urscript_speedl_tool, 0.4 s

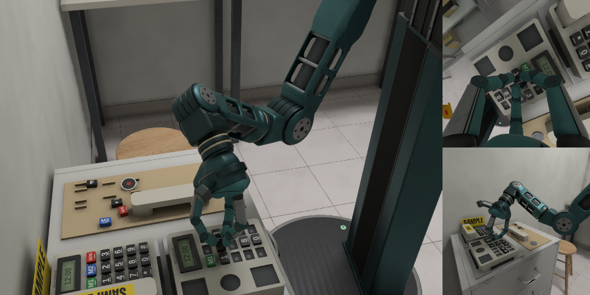R -1 605 563, 0 94 -33, -66 25 70, 14, tips 0 -12 150, 15 8 152, -15 8 152. Base. Camera 696, 0 58 81, 100 0 0

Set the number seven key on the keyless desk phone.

speedl(in_tool([-0.091, -0.066, 0.035, 0.09, -0.13, 1.05]), a=5)
rq_move(255)
set_thumb([0.000, 0.000, 0.000])
set_index([0.000, 0.000, 0.000])
set_middle([0.000, 0.000, 0.000])
set_base([0.000, 0.000, 0.000])
